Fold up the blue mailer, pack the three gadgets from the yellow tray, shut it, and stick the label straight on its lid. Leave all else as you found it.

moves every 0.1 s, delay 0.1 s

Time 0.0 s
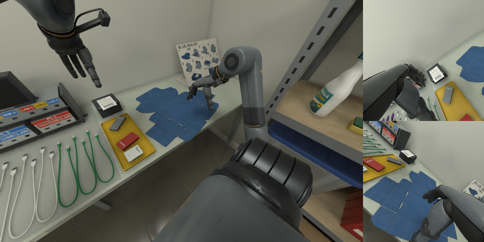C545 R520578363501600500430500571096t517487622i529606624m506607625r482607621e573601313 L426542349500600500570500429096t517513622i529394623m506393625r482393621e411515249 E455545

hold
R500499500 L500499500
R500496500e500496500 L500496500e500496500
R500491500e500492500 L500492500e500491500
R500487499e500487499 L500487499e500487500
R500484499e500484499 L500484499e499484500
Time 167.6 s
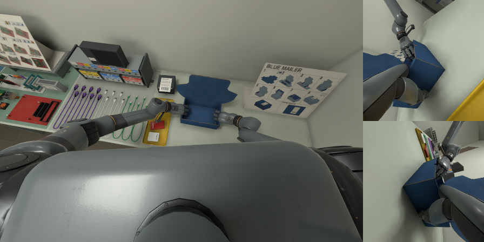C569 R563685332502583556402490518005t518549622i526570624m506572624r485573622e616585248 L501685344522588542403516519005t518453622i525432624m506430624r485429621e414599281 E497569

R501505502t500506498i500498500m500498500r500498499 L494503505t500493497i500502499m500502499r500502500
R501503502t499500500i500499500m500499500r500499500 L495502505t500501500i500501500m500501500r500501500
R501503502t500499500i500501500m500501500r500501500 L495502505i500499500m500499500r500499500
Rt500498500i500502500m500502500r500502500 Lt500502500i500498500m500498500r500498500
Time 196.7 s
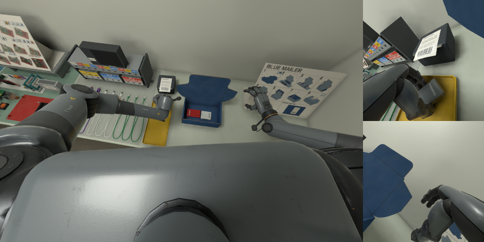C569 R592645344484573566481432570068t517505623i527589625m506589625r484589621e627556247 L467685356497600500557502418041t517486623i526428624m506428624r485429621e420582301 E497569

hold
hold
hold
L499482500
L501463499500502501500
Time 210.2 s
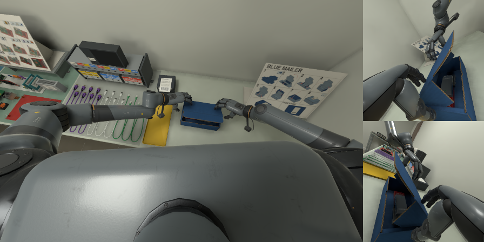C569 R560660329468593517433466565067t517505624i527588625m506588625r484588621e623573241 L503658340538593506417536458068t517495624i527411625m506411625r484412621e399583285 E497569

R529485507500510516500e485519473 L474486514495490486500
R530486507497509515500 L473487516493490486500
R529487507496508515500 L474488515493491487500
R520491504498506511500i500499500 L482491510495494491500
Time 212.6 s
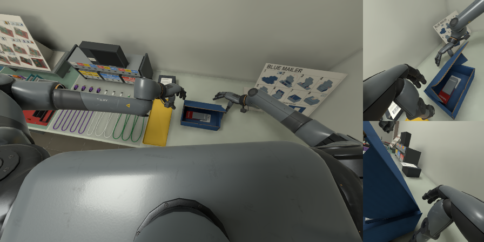C569 R563677349466594495441483579096t517489623i529603624m506604625r482604621e613586262 L497631329514598487442498418055t517489624i527418625m506417625r484416621e391557291 E497569

R489504481 L547493484497499505500e541505533
R498500487 L551496487
R499500495 L551497488
L550497488500500500500
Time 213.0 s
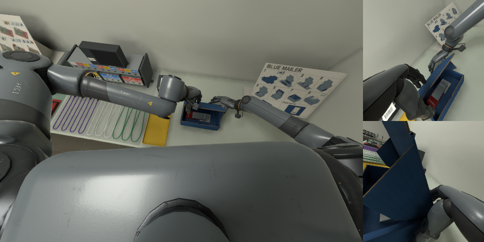C569 R558679343466594496441482579096t517489623i529604624m506605625r482604621e614586260 L516628322507598483444490417057t517490624i527417625m506417625r484416621e407558305 E497569

L549498488e547511516
L547498489e546509512
L542498490e540507508
L525498493
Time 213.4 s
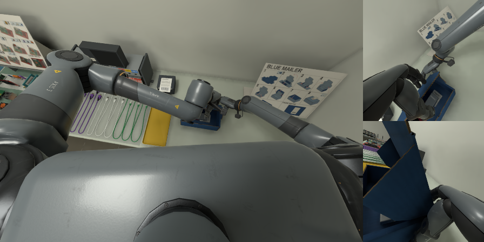C569 R558679343466594496441482579096t517489623i529604624m506605625r482604621e614586260 L537628317506598483444489418057t517490624i527417625m506417625r484416621e428563312 E497569

L508499497
hold
hold
hold
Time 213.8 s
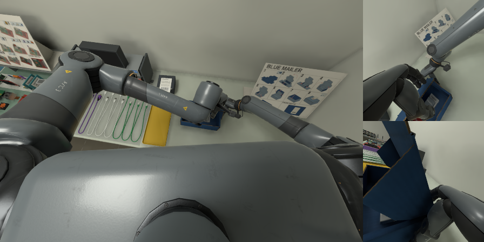C569 R558679344466594496441482579096t517489623i529604624m506605625r482604621e614586260 L541627316506598483445490417057t517490624i527417625m506417625r484416621e434564313 E497569

hold
hold
R501500500
R501500500
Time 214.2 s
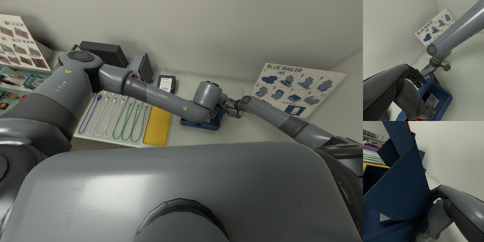C569 R558679343466594496441482579096t517489623i529604624m506605625r482604621e613586260 L541627316507598483444490417057t517490624i527417625m506417625r484416621e434564313 E497569

hold
hold
hold
R500501498 L498507490
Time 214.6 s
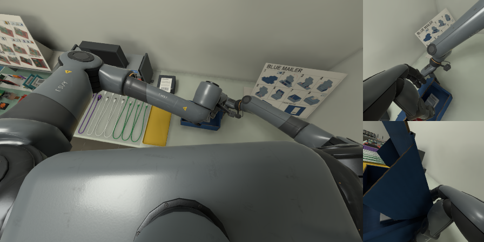C569 R558679343466594496441482579096t517489623i529604624m506605625r482604621e614586260 L541627316507598483444490417057t517490624i527417625m506417625r484416621e434564313 E497569

R499502497 L495514479
L495519474
L495521475
L496522476e501514494
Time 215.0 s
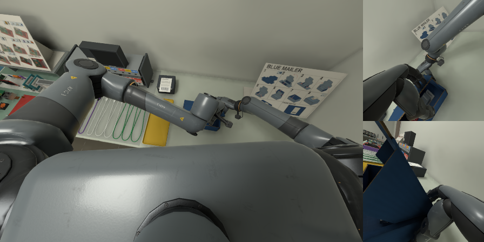C569 R558680343466594496441482579096t517489623i529604624m506605625r482604621e614587260 L540633308507598483445490417057t517490624i527416625m506417625r484416621e433569312 E497569

L497522477e502513494
L497522479e502515493
L497524479e502516492
L497525480e502516492
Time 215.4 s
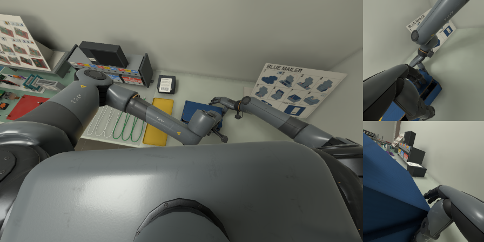C569 R558680343466594496441482579096t517489623i529604624m506605625r482604621e614587260 L538643298507598484445490417057t517490624i527416625m506416625r484416621e434575309 E497569

L497525481e502516491
L497526481m500500499e502516491
L497525480m500501499
L496524481
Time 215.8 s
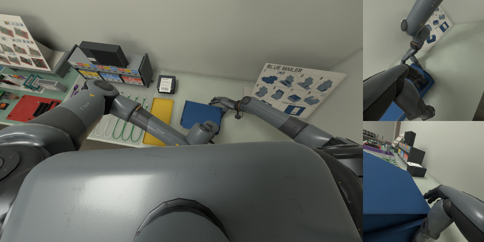C569 R558680343466594496441482579096t517489623i529604624m506605625r482604621e614587260 L537654290507598484445490417058t517490624i527416625m506415624r484416621e435582305 E497569

L495524483
L493525488
L493525492e498509492
L494526496501500499500m500500501e499508493
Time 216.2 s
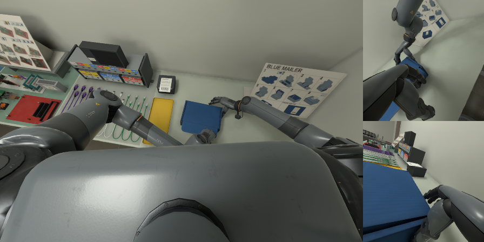C569 R558680343466594496441482579096t517489623i529604624m506605625r482604621e614587260 L535664284507598484444490417057t517490624i527416625m506416624r484416621e435589300 E497569

L497526499502500498500
L499524502505500497500
L499523505508500495500
R500500500 L499520506511500492500
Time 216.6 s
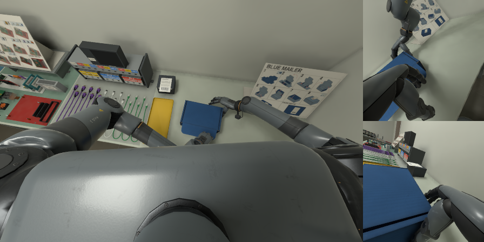C569 R558680343466594496441482579096t517489623i529604624m506605625r482604621e614587260 L534674284510599490444497417057t517490624i527416625m506416625r484419621e435593297 E497569

L498518506513500490500r500496501e497514485
L499512508515499490500e498511487
L500507510515499490500r500495501e499509489
L502501512513500490500r500495500
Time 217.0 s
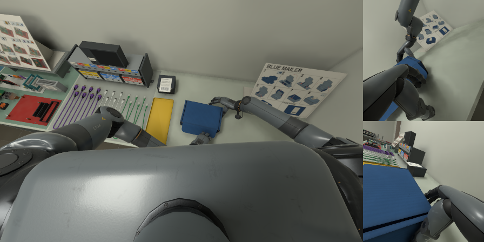C569 R558680343466594496441482579096t517489623i529604624m506605625r482604621e614587260 L535680287524597510445522419057t517490624i527416625m506416625r484418621e434599290 E497569

L502496514511500492500
L503489518507500494500r500495500
L503484521504500497500
Ri500498501 L503482523r500495501
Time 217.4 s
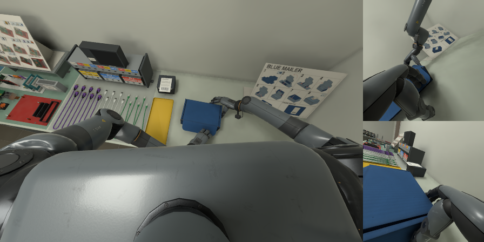C569 R558680343466594496441482579096t517489623i529605624m506605625r482604621e614587260 L536677293534591523448538424057t517490624i527416625m506416625r484417621e434600289 E497569

L503482524499500500500r500494501e497486515
L504482526497500501500e498484516
L504484527496499502500e498484515
Ri500497501 L504487528496499503500e499485514
